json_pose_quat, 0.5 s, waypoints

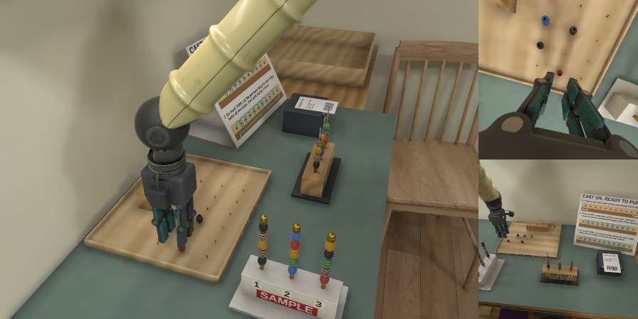R 809 36 880, 0 0 -100, -100 -9 0, 26. Base. Camera 454 513 1443, 35 -75 -57, -91 -42 0
{"arm": {"position": [0.809, 0.036, 0.880], "rotation": [0.001, 0.740, -0.673, 0.001], "gripper": 0.026}, "base": [0.000, 0.000, 0.000]}

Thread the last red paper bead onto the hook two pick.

{"arm": {"position": [0.810, 0.036, 0.829], "rotation": [-0.001, 0.739, -0.673, 0.002]}}
